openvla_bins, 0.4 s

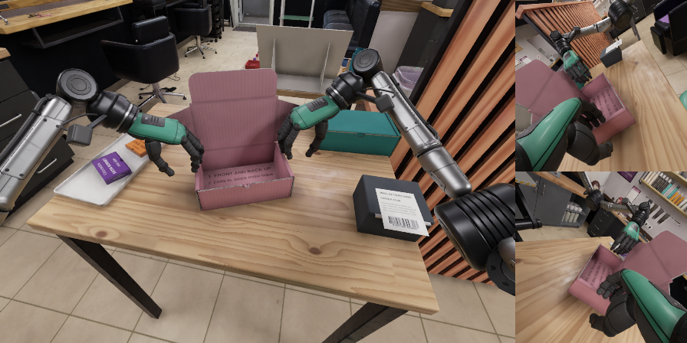R 101 -46 547, -12 74 66, -97 5 -23, 36, tips 15 21 124, 21 72 125, 4 73 125, -13 73 121, -27 75 109. L -168 -7 501, 10 71 70, -97 23 -10, 37, tips 15 -21 124, 21 -73 125, 4 -73 125, -13 -73 121, -28 -75 109. Base. Head -6 34. Camera 433, 2 -72 -70

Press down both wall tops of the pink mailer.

121 130 130 128 128 128 96 128 128 128 128 128 128 128 128 128 128 128 128 128 128 128 131 127 133 128 128 128 97 128 128 128 128 128 128 128 128 128 128 128 128 128 128 128 128 128 128 128 128
